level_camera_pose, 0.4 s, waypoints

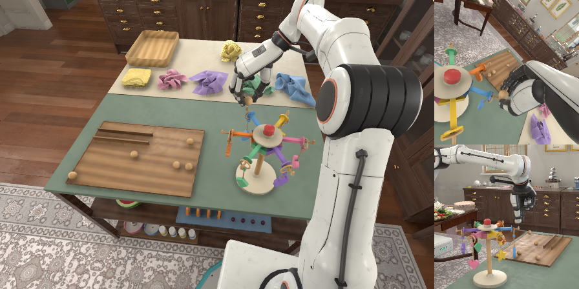R 113 497 595, -1 100 0, -98 -1 -17, 19, tips 22 47 176, 34 90 178, 9 86 177, -15 61 79, -32 60 72. Base. Camera 1587, 0 79 61, 100 0 0
R528624399499600500402499483019t500500500i500500500m500500500r500500500l500500500 B500500500

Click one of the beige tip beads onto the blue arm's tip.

R528628399498600500402498483004t504517495i497484495m500497499r500501500l501500500
